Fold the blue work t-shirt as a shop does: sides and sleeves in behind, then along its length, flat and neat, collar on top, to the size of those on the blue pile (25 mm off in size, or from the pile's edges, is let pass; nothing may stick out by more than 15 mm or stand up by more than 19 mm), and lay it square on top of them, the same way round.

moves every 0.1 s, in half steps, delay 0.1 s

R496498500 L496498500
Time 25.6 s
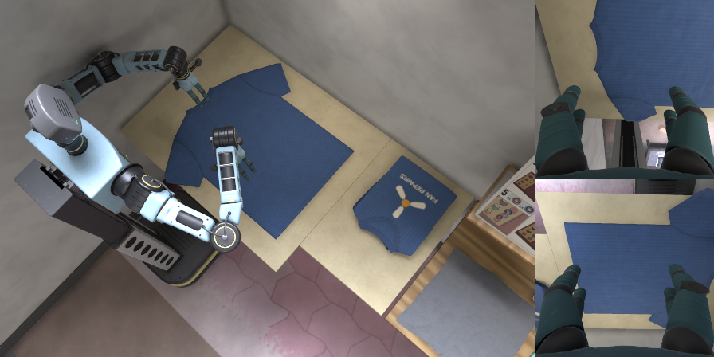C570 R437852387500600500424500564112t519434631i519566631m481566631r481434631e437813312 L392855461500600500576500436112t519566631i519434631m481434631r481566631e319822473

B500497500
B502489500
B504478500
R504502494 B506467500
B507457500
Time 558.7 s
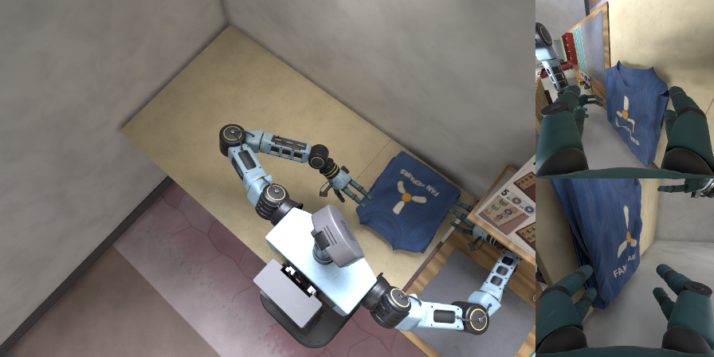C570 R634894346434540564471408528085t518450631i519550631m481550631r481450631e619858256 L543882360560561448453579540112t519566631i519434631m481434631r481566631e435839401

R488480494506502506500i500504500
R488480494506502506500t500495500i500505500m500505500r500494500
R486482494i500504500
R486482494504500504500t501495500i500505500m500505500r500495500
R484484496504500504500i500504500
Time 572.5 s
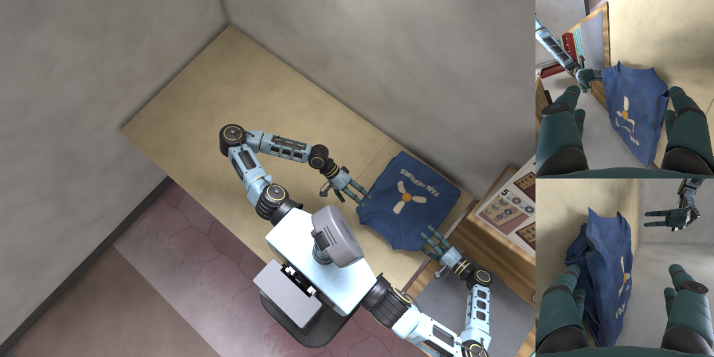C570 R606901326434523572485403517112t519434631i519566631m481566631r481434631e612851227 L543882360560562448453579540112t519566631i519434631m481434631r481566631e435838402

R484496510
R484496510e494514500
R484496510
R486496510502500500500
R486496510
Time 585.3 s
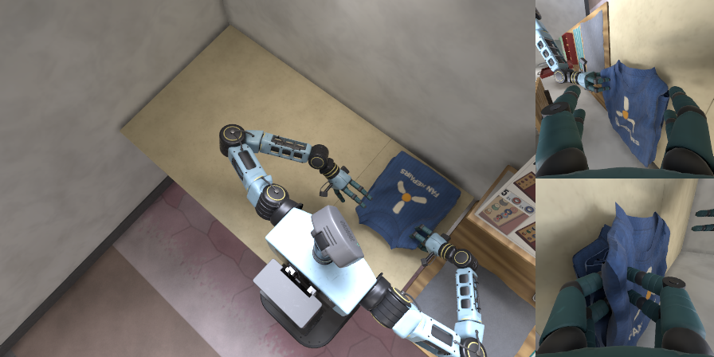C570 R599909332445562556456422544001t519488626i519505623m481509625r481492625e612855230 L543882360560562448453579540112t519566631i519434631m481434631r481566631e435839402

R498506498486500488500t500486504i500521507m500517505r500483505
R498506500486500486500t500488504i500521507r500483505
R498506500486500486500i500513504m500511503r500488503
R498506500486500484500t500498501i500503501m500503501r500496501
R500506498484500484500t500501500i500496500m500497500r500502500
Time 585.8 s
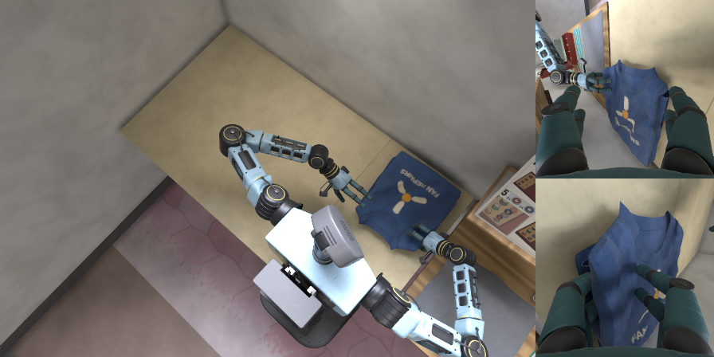C570 R599911332451571550450430551032t519476631i519524631m481524631r481478631e613855231 L543882360560562448453579540112t519566631i519434631m481434631r481566631e435839402

R500504498484500484500t500508498i500486496m500486496r500513497
R498504500484500484500t500517494i500473489m500473489r500525490
R498504500484500484500t500523490i500465482m500465482r500533483
R498504500484500484500t500517493i500475488m500475488r500524488
R498504500484500482500t500510496i500486493m500482492r500517492
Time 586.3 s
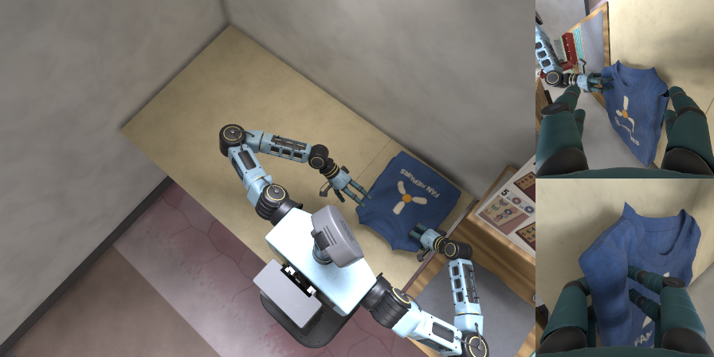C570 R599912332459581542443441558002t519489627i519506626m481510627r481491627e614855234 L543882360560562448453579540112t519566631i519434631m481434631r481566631e435839402

R496502500482500482500t500505500i500493498m500490497r500509497
R496502502482500482500t500497502i500505502m500502501r500498501
R496502502482500482500t500493503i500512504m500508503r500491503
R498502502482500482500t500493503i500512504m500509503r500490503
R498502500482500482500t500494502i500511504m500509503r500491503
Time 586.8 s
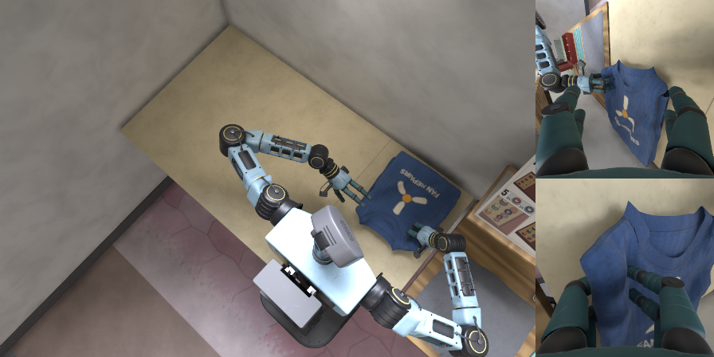C570 R599913332469590532437456564007t519487629i519510628m481512629r481489629e615857239 L543882360560562448453579540112t519566631i519434631m481434631r481566631e435839402

R498504500482500482500t500496502i500504502m500503501
R498504500482500480500i500500501r500495502
R498504500482500480500
R498504500482500480500m500499500
R498504500484500484500
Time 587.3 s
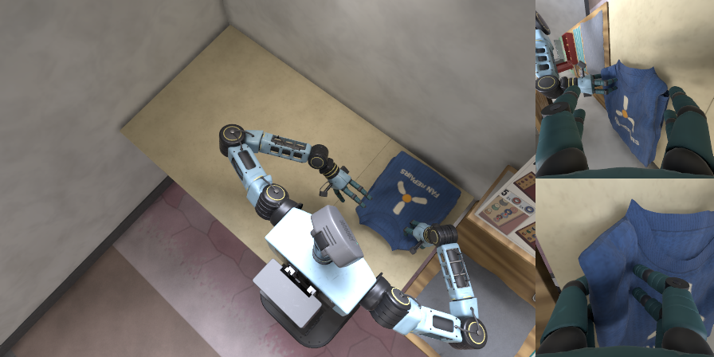C570 R599914332480596520433472568020t519482631i519518631m481519631r481482631e616860245 L543882360560561448453579540112t519566631i519434631m481434631r481566631e435839402

R498502500488500488500t500498500
hold
hold
R500502498
hold
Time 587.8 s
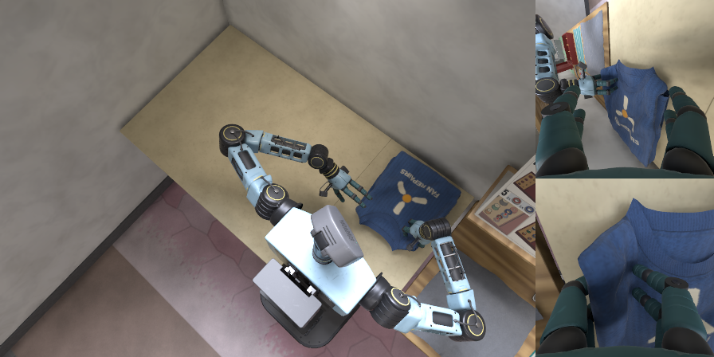C570 R599914333488598513431483570020t519482631i519518631m481518631r481482631e617861250 L543882360560561448453579540112t519566631i519434631m481434631r481566631e435839402

hold
Rr500498501
Rt500499501
Rt500499500i500500499
hold
Rt500499500r500498500
Rt500499500
hold
Rt500500501r500498500
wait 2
R500502498496500496500t500498500
R500502498490500490500t500497500i500502501m500501500r500496501
R498502498486500486500t500496500
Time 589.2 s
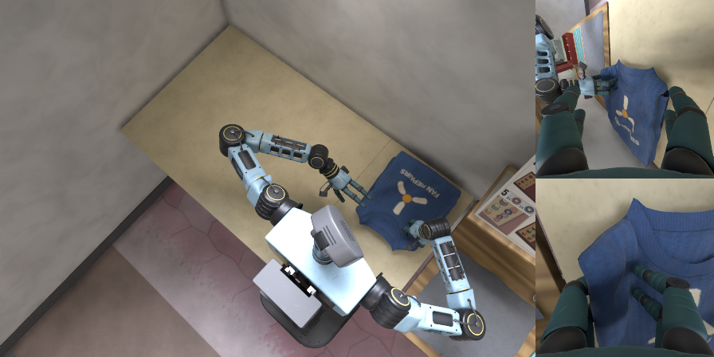C570 R599914333489599511431484570020t519483631i519518631m481518631r481482631e617861250 L543882360560561448453579540112t519566631i519434631m481434631r481566631e435839402

R498500498484500484500t500495500i500503501m500503500r500495501
R500500498484500484500m500503499r500495500
R500498496484500484500t500494500i500505500m500505499r500493500
R502498496486500488500t500495500
R502498494t500493500i500507500m500507500r500492500
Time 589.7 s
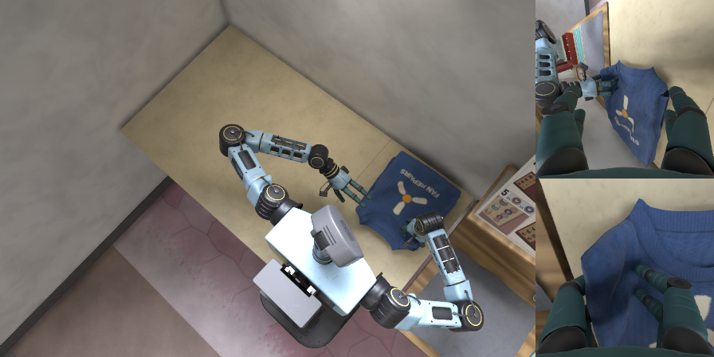C570 R599914332499600501430499571029t519477631i519522631m481522631r481477631e617863257 L543882360560561448453579540112t519566631i519434631m481434631r481566631e435839402

R504500494496500496500t500494500i500506499m500506500r500493500
R506500492t500492500i500509499m500508500r500492500
R506500492t500497500m500507500r500496500
R506500492t500498500i500509499m500508500r500497500
R504500492i500507500m500507500r500499500
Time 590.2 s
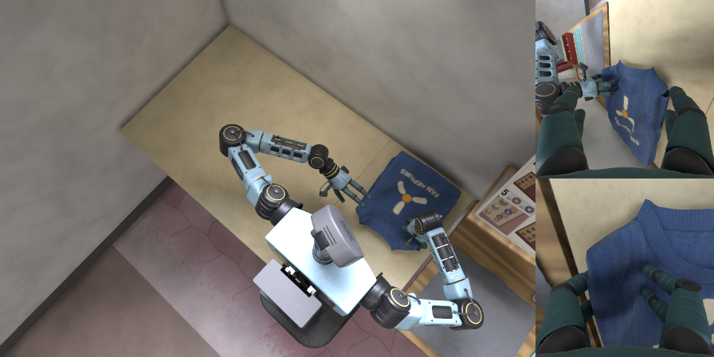C570 R600914331502600498430503571047t519469631i519531630m481531630r481468631e617863258 L543882360560561448453579540112t519566631i519434631m481434631r481566631e435839402

R504500492t500497500i500508500m500508500r500497500
R504500492i500506500m500507500
R506500492t500495500i500507500m500508500r500495500
R506500492t500496500
R506498492t500494500i500507500m500508500r500494500
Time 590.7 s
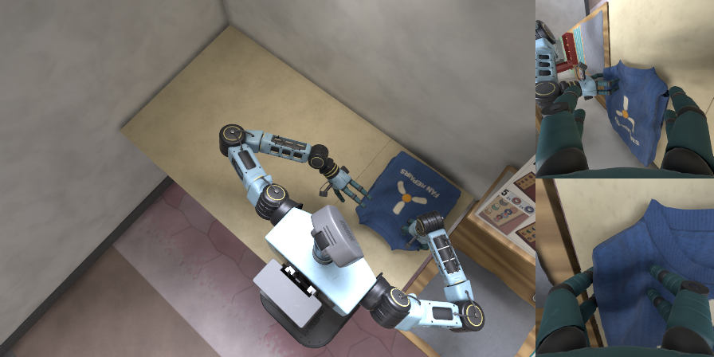C570 R601914330502600498430503571060t519465631i519540630m481540630r481466631e617862257 L543882360560561448453579540112t519566631i519434631m481434631r481566631e435839402

R506498492m500506500r500494500
R506500494t500494500i500506500m500507500r500493500
R506500494i500501501
R506500492t500494500i500501501m500507500r500494500
R506500492t500496500i500499501
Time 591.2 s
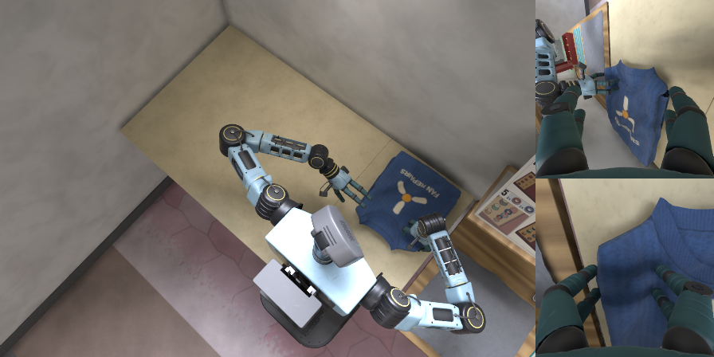C570 R602914329502600498430503571073t519458631i519547631m481547631r481458631e617862255 L543882360560561448453579540112t519566631i519434631m481434631r481566631e435839402

R506500492t500494500i500502500m500507500r500494500
R506500492t500496500i500502500
Ri500502500
R502498494m500502500
Rm500501500
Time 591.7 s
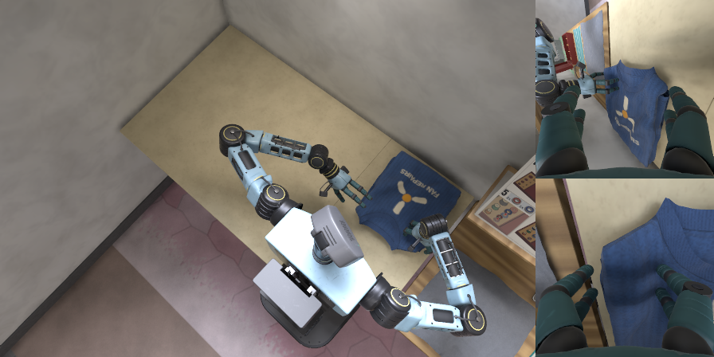C570 R604914328502600498430503571082t519451631i519549631m481553631r481452631e617861254 L543882360560561448453579540112t519566631i519434631m481434631r481566631e435839402

Rm500499500
R500500498m500498500
Rm500497500
Rm500497500
Ri500499500m500497500
Rm500497501
R500500498m500496501
Ri500499500
R502500498
Ri500499500
hold
Ri500499500
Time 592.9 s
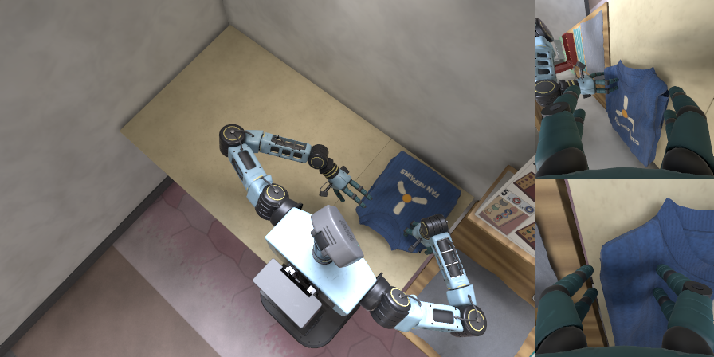C570 R604913327502600498430503571082t519451631i519549631m481549631r481452631e617861253 L543882360560561448453579540112t519566631i519434631m481434631r481566631e435839402

Rm500497500
hold
R498500498i500499501
R496500500m500498500
R494500502
R494500504i500499500m500499500
R494500504
R492500504
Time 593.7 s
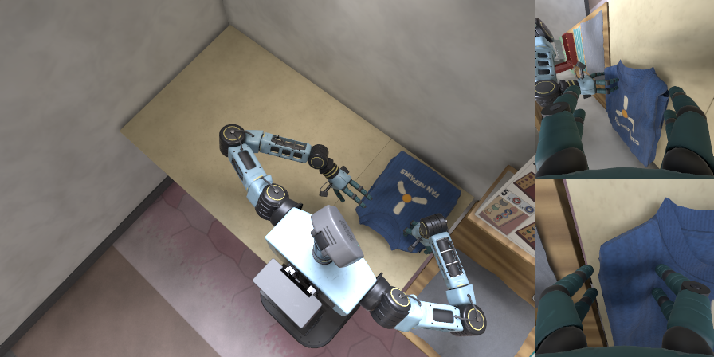C570 R603913328502600498430503571081t519451631i519548632m481547631r481452631e617861254 L543882360560561448453579540112t519566631i519434631m481434631r481566631e435839402

R492500504
R492498506i500501500m500501500
R492498506m500501500
R492498506
R492500504i500502499m500502500
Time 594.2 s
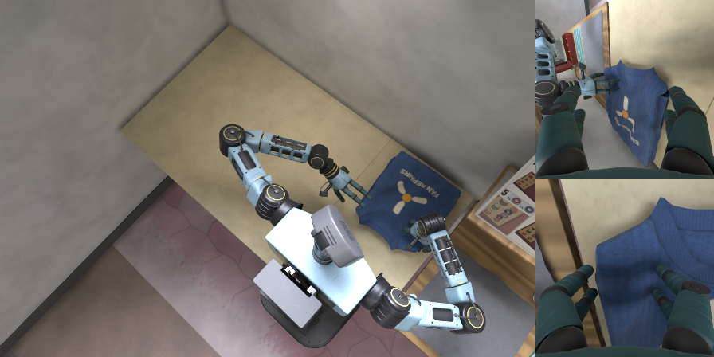C570 R602913329502600498430503571080t519451631i519547632m481547631r481452631e617862255 L543882360560561448453579540112t519566631i519434631m481434631r481566631e435839402

R492500504
R494498504
Rm500502500
Rm500503500
hold
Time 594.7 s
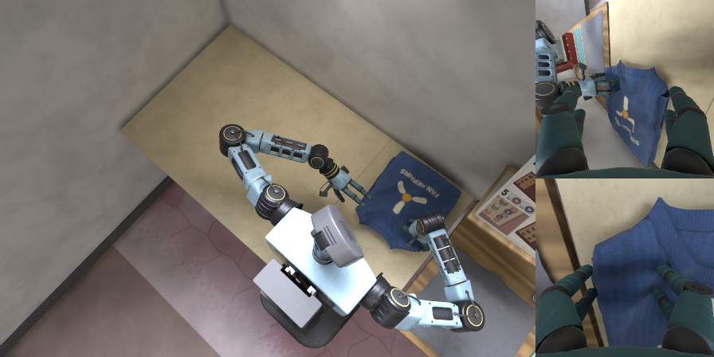C570 R601913330502600498430503571082t519451631i519549631m481548631r481452631e617862257 L543882360560561448453579540112t519566631i519434631m481434631r481566631e435839402

hold
R500496496t500498500i500501501m500503500r500498500
R500494496t500497500i500503501m500505500r500496500
R502490494500502500500t500497500m500505499e504490496
R502490494t500496500i500504500m500507499r500496500e504490496
R502488494m500505499e506488494
R502488492502502502500t500497500i500503500m500503500r500496500
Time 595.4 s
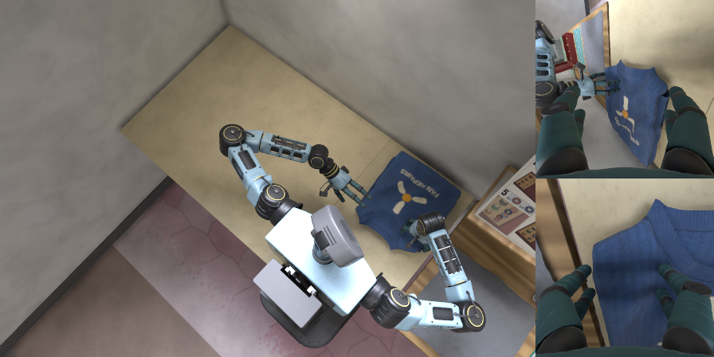C570 R601912330502600498430503572088t519448631i519552631m481553631r481448631e618861256 L543882360560561448453579540112t519566631i519434631m481434631r481566631e435838402

R500486490m500500501r500497500
R498484488504504504500t500497500i500503500m500500501r500497500
R496482486506504506500t500498500
R494480482508504508500t500497500i500503500m500502500r500497500
R494478480508504508500
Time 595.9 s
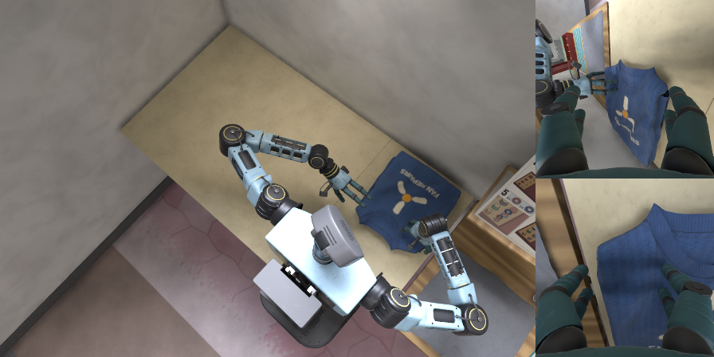C570 R601909328500600500431500573096t519444631i519556631m481556631r481445631e618859253 L543882360560561448453579540112t519566631i519434631m481434631r481566631e435839402

R492476480510502508500t500497500i500503500m500503500r500497500
R492476480510504508500
R492476480510502510500t500497500i500503500m500503500r500497500
R494476480512502512500
R496476480514498514500t500497500i500503500m500503500r500497500
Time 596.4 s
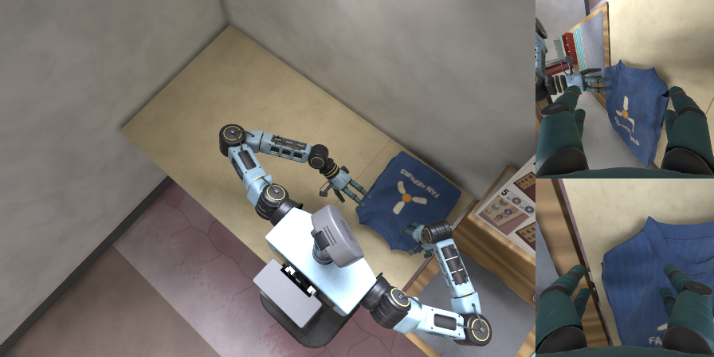C570 R600905325495600507433492574103t519440631i519559631m481559631r481441631e618856246 L543882360560561448453579540112t519566631i519434631m481434631r481566631e435839402

R498474480516498514500
R500474478516496516500t500497500i500503500m500503500r500497500
R500474478516496516500
R500474480516496516500t500498500i500502500m500502500r500497500
R500476480516496516500
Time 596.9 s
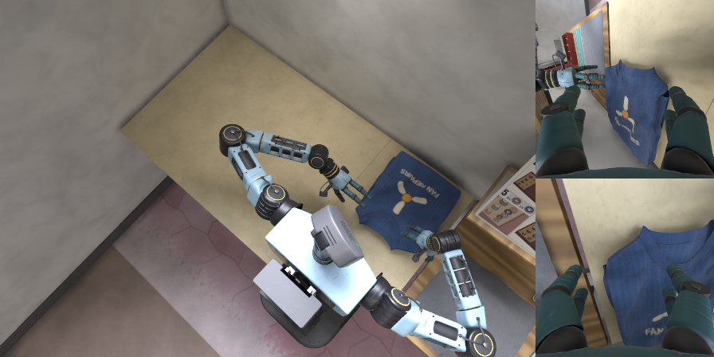C570 R600900321485597516434478572112t519436631i519564631m481563631r481437631e617849236 L543882360560561448453579540112t519566631i519434631m481434631r481566631e435839402

R500476482518496516500t500499500i500502500m500502500r500498500
R502478482518494516500t500499500
R502478482518496518500
R504478482516496518500
R506480482516496518500
